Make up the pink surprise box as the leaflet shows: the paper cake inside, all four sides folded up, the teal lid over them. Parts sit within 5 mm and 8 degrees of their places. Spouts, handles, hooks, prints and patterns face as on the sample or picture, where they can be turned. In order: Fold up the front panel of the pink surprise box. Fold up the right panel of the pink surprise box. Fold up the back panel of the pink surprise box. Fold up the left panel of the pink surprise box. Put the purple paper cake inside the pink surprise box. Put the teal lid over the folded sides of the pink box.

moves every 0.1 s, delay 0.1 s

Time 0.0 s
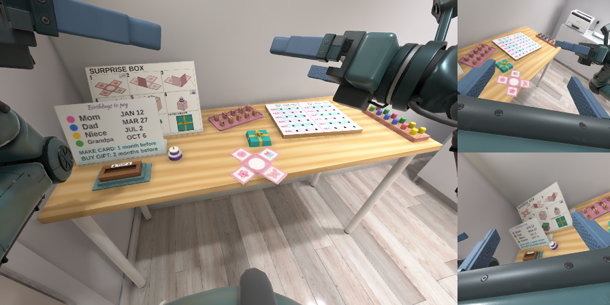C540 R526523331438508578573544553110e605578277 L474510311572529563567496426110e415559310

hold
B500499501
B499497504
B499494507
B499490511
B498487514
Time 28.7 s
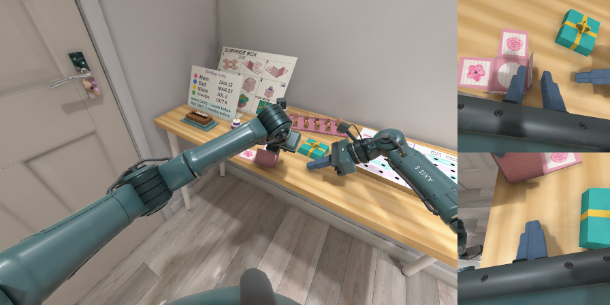C540 R567613361432567530540500591000e609580271 L543597370530576558587502451024e460575309

R500500500
L500500500500499500500
L500500500500500500476
L500500500
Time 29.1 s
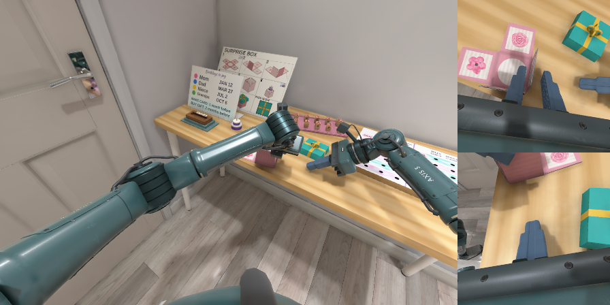C540 R567613361432567530540500591000e609580271 L543599370524576560591503460024e461574309

Le498496503
L500501500
hold
hold
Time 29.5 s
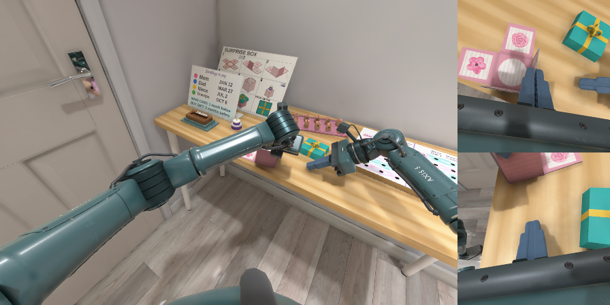C540 R567613361432567530540500591000e609580271 L543599370524576560591503459001e461572309

hold
hold
L500501500500501500500e497494503
L498500498500508500500e485490507
L496500496501515499500
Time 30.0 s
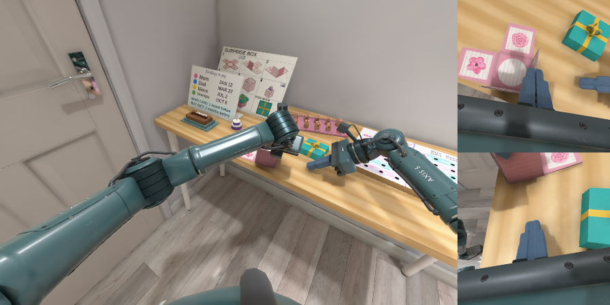C540 R567613361432567530540500591000e609580271 L543599370526576560590503457000e460572310

L496500495502518499500e473500504
L496500495502518499500
L495500496502518498500
L494500496502519498500
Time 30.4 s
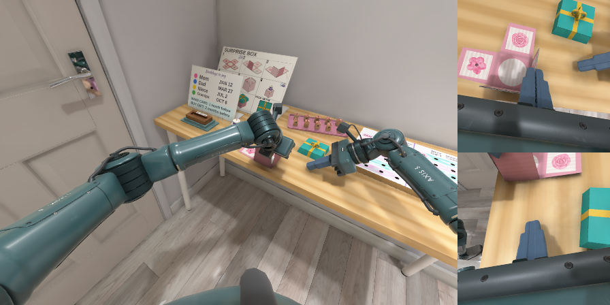C540 R567613361432567530540500591000e609580271 L541599367542574553576504435000e449570312

L494500497501519498500
L494500498501518498500
L494499498501518498500
L494499498501518498500
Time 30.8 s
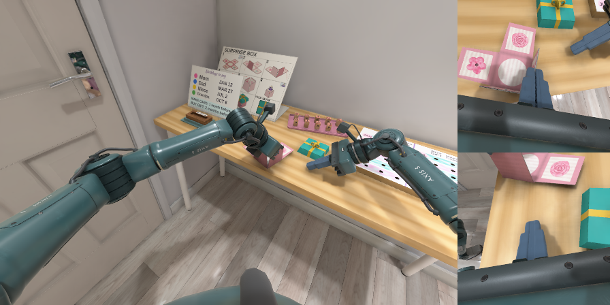C540 R567613361432567530540500591000e609580271 L538599366558571540554503416000e440571312

L494499499501518498500
L493500500501519498500
L493500501501519497500
L493500501501518497500
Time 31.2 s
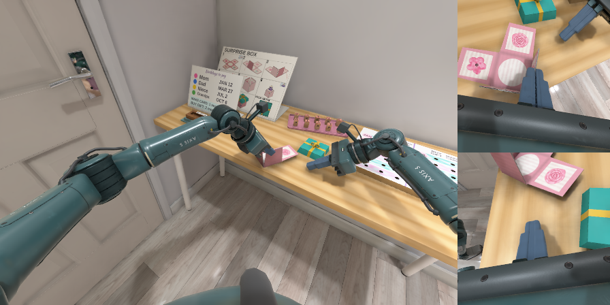C540 R567613361432567530540500591000e609580271 L535599366569569523529503404000e436571312

L494499501501518498500
L494499501501519498500
L494500503501519498500
L494500504500519498500
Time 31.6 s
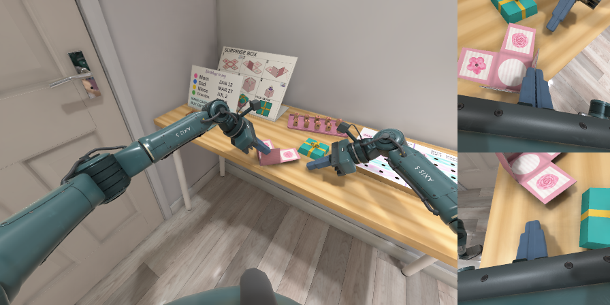C540 R567613361432567530540500591000e609580271 L532599366575566503501503400000e437571312

L494500504500518498500
L495500504500518498500
L496500504500515498500
L498500503500511498500
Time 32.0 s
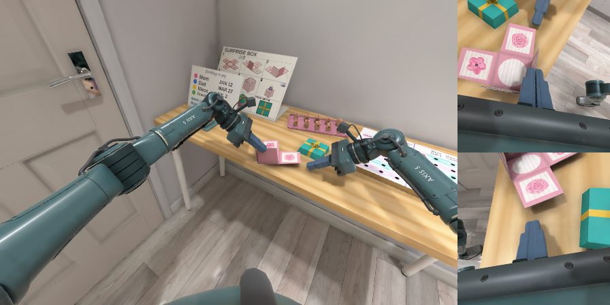C540 R567613361432567530540500591000e609580271 L530598368575564481473503404000e448566314

L498500503500508499500
L498500502500506500500
L498501500500503500500e527482497
L499501500
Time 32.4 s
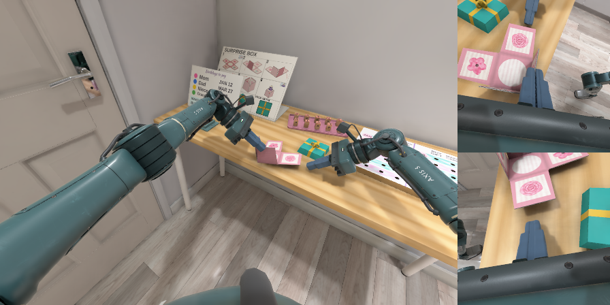C540 R567613361432567530540500591000e609580271 L529598369573562473462503407000e463556314

hold
hold
R492502502
R483503505
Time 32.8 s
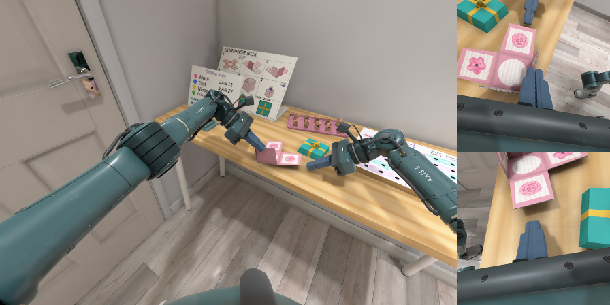C540 R567613362432567530541500591000e609580271 L529598369573562472462503407000e465555313

R480497507
R483492506
R490494503
hold
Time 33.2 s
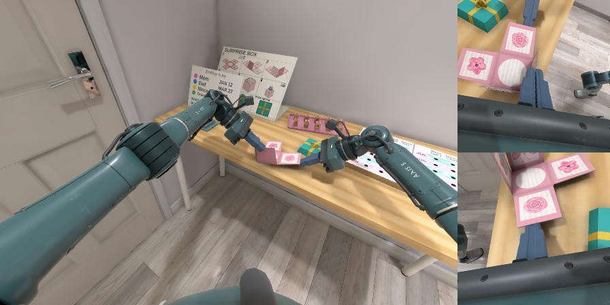C540 R559612364432567530540500591000e606580274 L529598369573563473463503407000e465555313

hold
R495493503 L502500499502501503500e497503501
R488483507 L504500498504501508500
R482486512 L506500497504501511500
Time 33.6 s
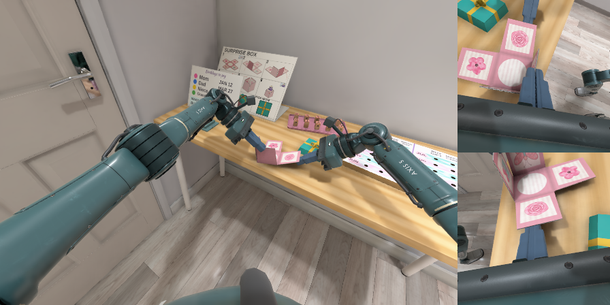C540 R557609365432567530541500591000e605580275 L529598369571566473462504408000e464556313

R479499517 L506502497504501512500
R477508519 L506501498504500509500
R473509518
R472509514 L500501500
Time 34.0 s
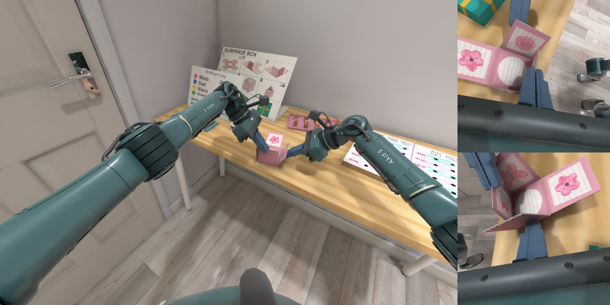C540 R547609372432567530540500591000e598578282 L532599368560577478461504408000e464556313

R473508510
R473507507 L509500494498503498500
R474507505 L513501491497504497500
R477506503 L515503488497505497500e526490494
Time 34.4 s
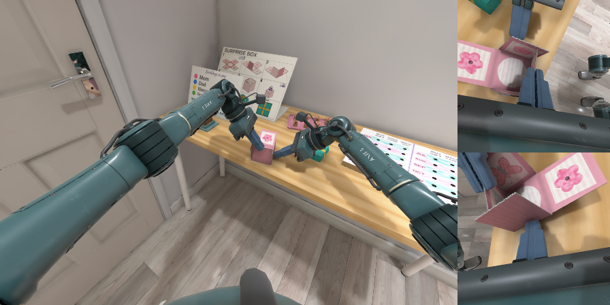C540 R542613376434569530542500591000e592578286 L528599371557579480465502406001e464554314

Le521495495
L510511488497505497500
hold
hold
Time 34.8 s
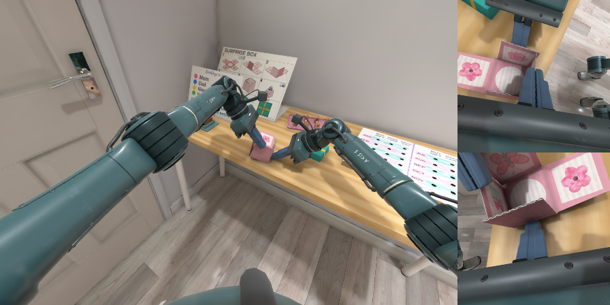C540 R540615376434569530541500591000e590579287 L529597371558579480464502407000e470549313

R487494502
R491486500
R498479497
R509479492
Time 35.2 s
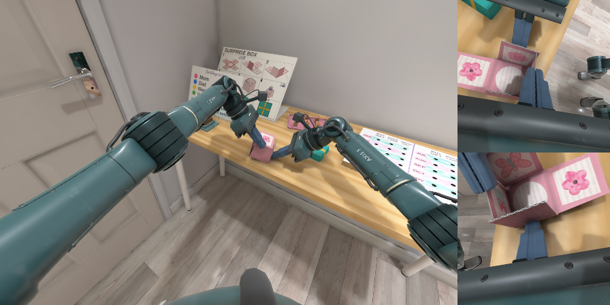C540 R541612376434569530541500591000e591578286 L529597371558579480464502407000e470549313

R521484487
R530492484
R532497484
R520500490
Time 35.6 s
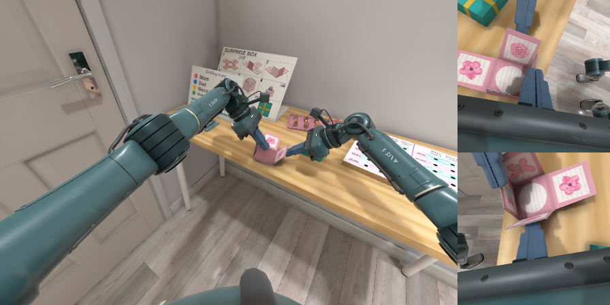C540 R551606370432567530541500591000e600577281 L532597369560577477461502408000e470550313

R507500497
R501501500
hold
R501501501
hold
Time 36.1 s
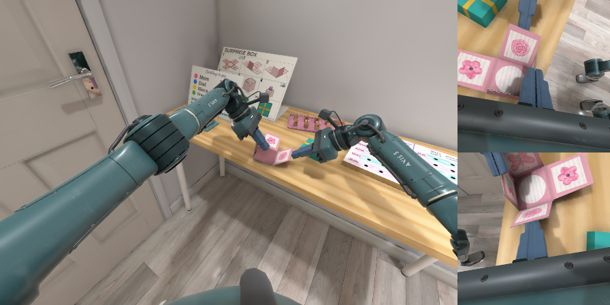C540 R554606368432567530540500591000e603578278 L532597369560576476461502408000e470551313

hold
R496501502500496500500 L500507498498498497500e480521505
R492502504500492500500 L499505497497496492500e462535507
R488504506500493500500 L497503495497496489500
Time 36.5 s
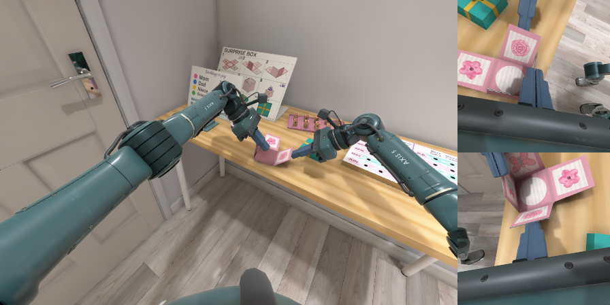C540 R553606368431567527537500593000e602577279 L532597368565573476463503407000e466554313

R486505507 L498502494497496488500
R488507508 L498501496497496490500
R493508509
R497506507
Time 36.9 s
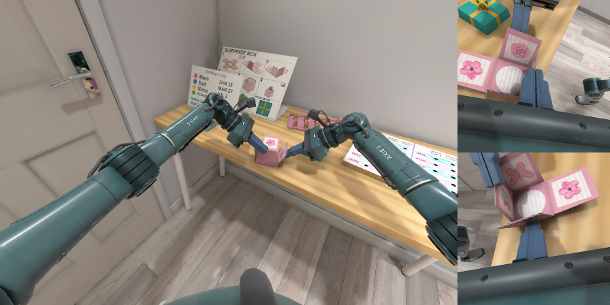C540 R548609371430567524533500595000e597576284 L531598366576561478469504405000e453567313

hold
hold
hold
R501500499
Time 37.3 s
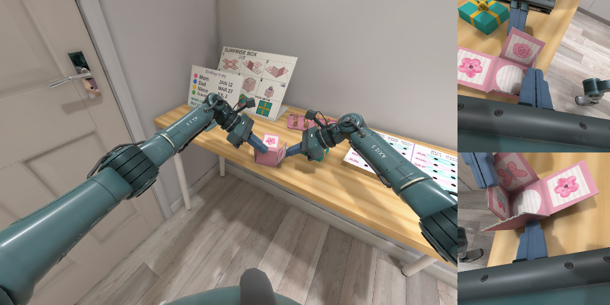C540 R547610373430567524533500595000e595576285 L531598366576561478469504405000e452568313

R501496495
R501491490499500500500
R500489490
R497490493
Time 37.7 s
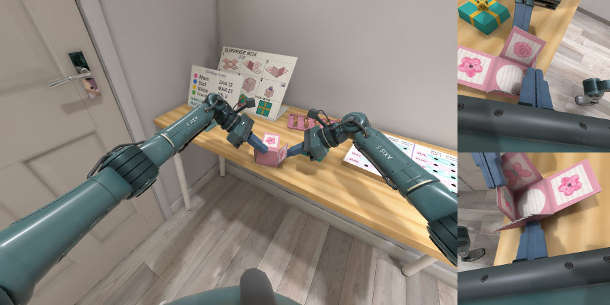C540 R548607370430567524533500594000e597576284 L531598366576561478469504405000e452568313

R497495496 L500500500
hold
hold
hold
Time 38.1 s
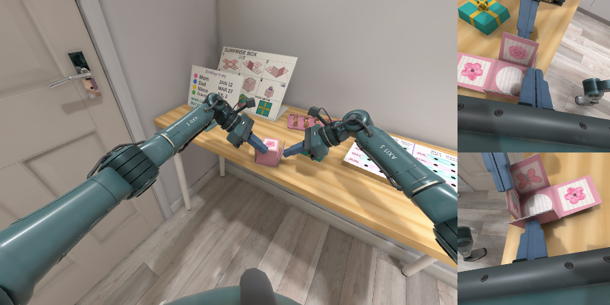C540 R547605368430567524533500595000e599576282 L531598366576561478469504405000e452568313

hold
hold
R495501503
R489504506
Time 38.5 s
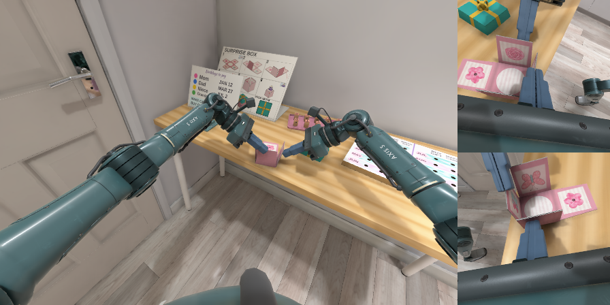C540 R546605369430567524533501595000e599576282 L531598366576561478469504405000e452568313

R485508508
R485511509
R482513509501500500500 L500501500499501500500
R480515507 L500501501498501500500
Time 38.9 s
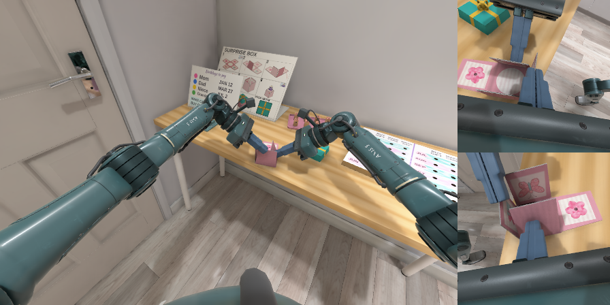C540 R540609372430567524532501595000e594577286 L531598366576561477469504405000e452568313

R484513505 L501501501
R490509503 L502500500498500500500
R495505502 L501500500
hold
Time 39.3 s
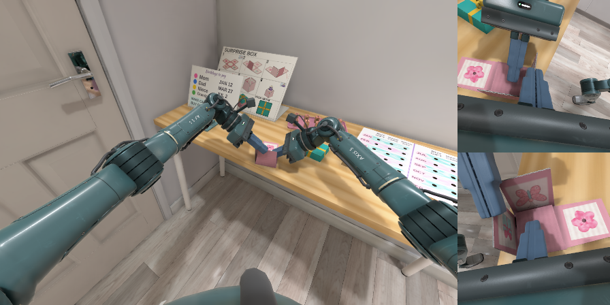C540 R534613374429567524532500595000e588578288 L531599367575561475468501405000e455565313

hold
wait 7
R500501499
R505493498
R512484496
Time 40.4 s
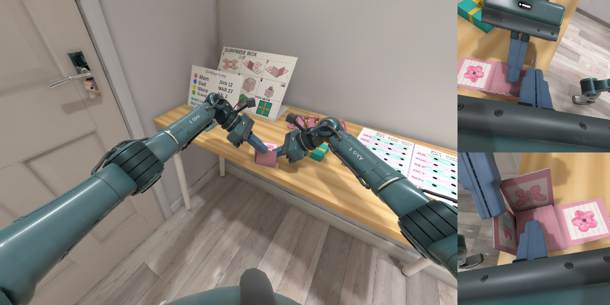C540 R534613374430567524532500595000e588578288 L531599367575561475468501405000e455565313

R523482493
R531486489
R535492488e520501487
R535497488 L500501500500500500524
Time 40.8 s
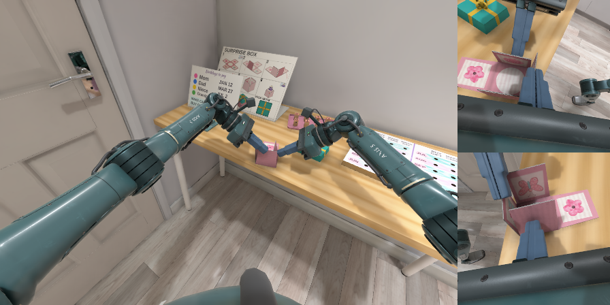C540 R545606370430567525533500594000e596576285 L531598367576560475468501405000e455565313

R533503487500502500500
R531507486500504500500
R529510486500504500500 L500500500
R526511488500504500500
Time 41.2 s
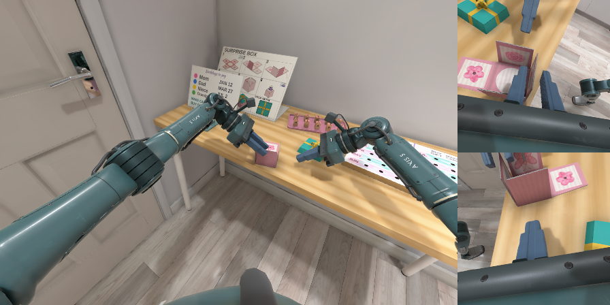C540 R560608364431567527536500593000e604578277 L531599367576560475468501405024e455565313

R516512493500503500500 L500496500
R506511498499502500500 L500492501500499501500
R501506500 L500487502500493502500
L501484501499486502500
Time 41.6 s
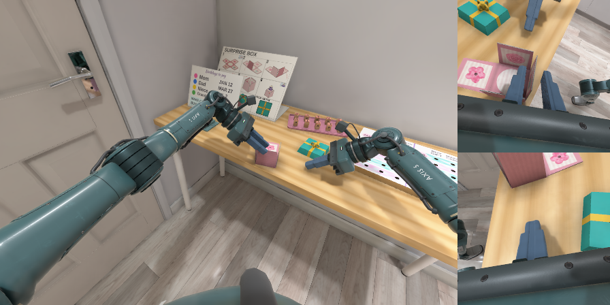C540 R565613362432567530540500592000e608580271 L531596367576561477470500405024e455565313

L503488500499483502500
L505494501499482503500
L507498502499482503500
L507499502499482502500
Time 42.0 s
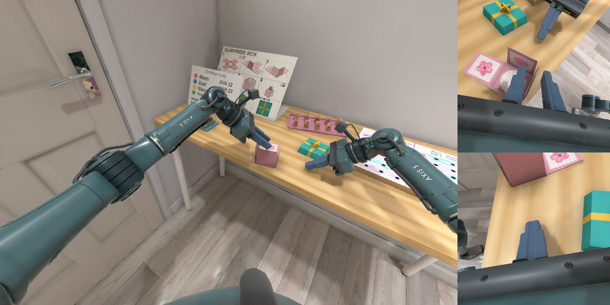C540 R566613362432567530540500592000e608580271 L533592367577564496496499400024e444570312

L507500501499483502500
L507501501498483503500
L507501501498482503500
L507500502499482503500
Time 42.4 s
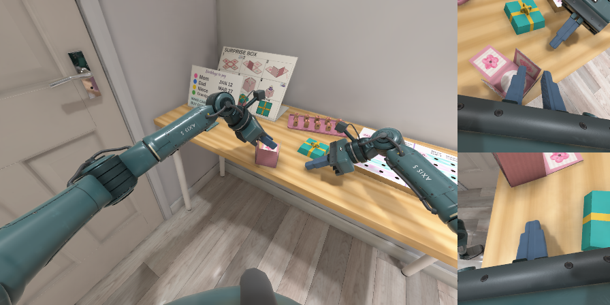C540 R565613362432567530540500592000e608580271 L536592368573567515523497403024e440572312

L507500502499482503500
L507500502499483502500
L507501501499483502500
L507501501499482503500
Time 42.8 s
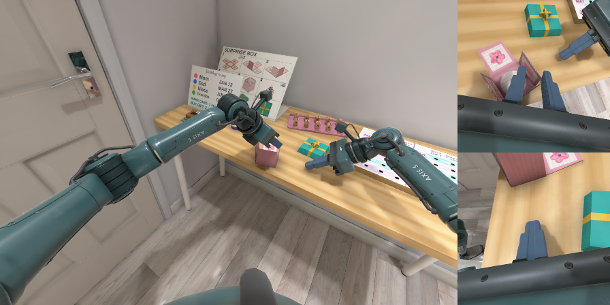C540 R565613362432567530540500592000e608580271 L539592369564570533548498412024e441571312

L507501501499482503500
L506500501499482503500
L506500501498482503500
L506500502499483502500
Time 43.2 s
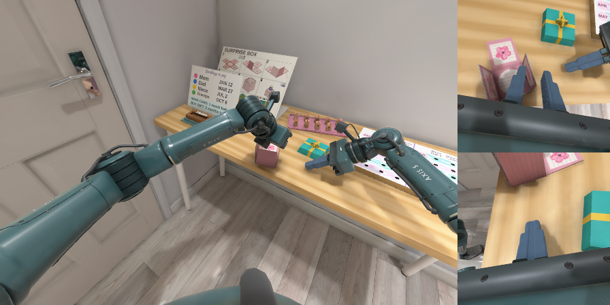C540 R565613362432567530540500592000e608580271 L542592369549573548570499429024e447570312

L505501501499486502500
L503500501500490501500
L502500500500495501500
hold
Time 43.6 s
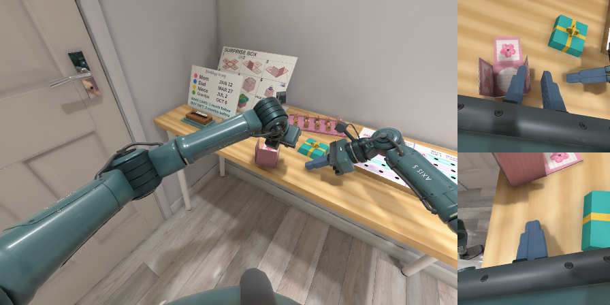C540 R565613362432567530540500592000e608580271 L544592370538574556582500443024e454568312

L500500500500500500500
hold
hold
hold
L499508500499493501500
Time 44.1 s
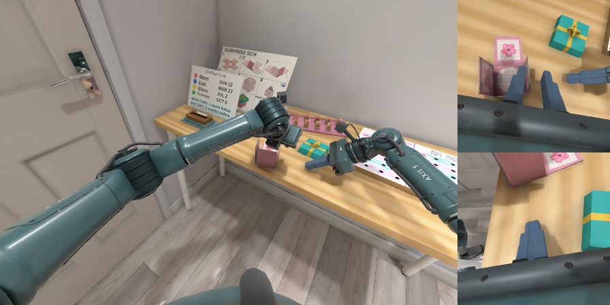C540 R565613362432567530540500592000e608580271 L544592370537574556583501444024e455568312

L499515501499485502500
L499516501499482503500
L499514500499483503500e518494498
L499508500499490502500
